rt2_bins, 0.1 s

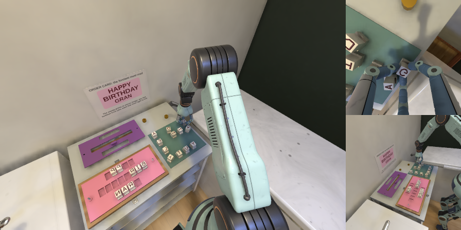R 483 -226 854, 0 -1 -100, 0 -100 1, 23, tips 0 -18 146, 18 10 146, -17 9 146. Base. Camera 37 165 1544, 56 -39 -73, -57 -82 0

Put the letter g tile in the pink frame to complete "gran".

0 128 128 134 128 128 128 241 128 128 128 128 128 128 128 128 128 128 128 128
